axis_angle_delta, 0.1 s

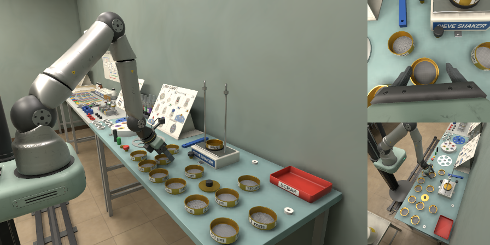R 505 95 39, 57 6 -82, 10 -99 0, 89. Base. Camera 44 -810 500, 51 81 -29, 84 -54 -3

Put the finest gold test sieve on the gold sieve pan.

position: 0.1 0.0 -1.3; rotation: 0.24 -0.11 -0.97 0.4; gripper: 8.8
